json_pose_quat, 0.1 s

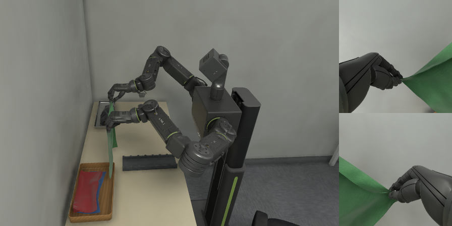R 560 -78 435, 54 2 -84, 84 0 54, 0, tips 12 34 105, 18 44 106, 2 44 106, -11 38 103, -23 40 92. L 560 156 434, 54 -5 -84, -84 0 -54, 0, tips 12 -38 104, 19 -42 105, 3 -36 104, -11 -38 102, -24 -40 91. Base. Camera 479 1065 1069, -16 -84 -52, -99 14 7
{"right": {"position": [0.560, -0.078, 0.435], "rotation": [0.195, 0.676, 0.680, 0.207], "gripper": 0.000, "thumb": [0.012, 0.034, 0.105], "index": [0.018, 0.044, 0.106], "middle": [0.002, 0.044, 0.106], "ring": [-0.011, 0.038, 0.103], "little": [-0.023, 0.040, 0.092]}, "left": {"position": [0.560, 0.156, 0.434], "rotation": [0.181, -0.674, 0.682, -0.218], "gripper": 0.000, "thumb": [0.012, -0.038, 0.104], "index": [0.019, -0.042, 0.105], "middle": [0.003, -0.036, 0.104], "ring": [-0.011, -0.038, 0.102], "little": [-0.024, -0.040, 0.091]}, "base": [0.000, 0.000, 0.000]}

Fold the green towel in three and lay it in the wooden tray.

{"right": {"position": [0.560, -0.077, 0.435], "thumb": [0.017, 0.065, 0.089], "index": [0.016, 0.026, 0.098], "middle": [0.004, 0.035, 0.101], "ring": [-0.011, 0.038, 0.102]}, "left": {"position": [0.560, 0.157, 0.434], "thumb": [0.016, -0.062, 0.092], "index": [0.015, -0.025, 0.097], "middle": [0.004, -0.034, 0.102]}}
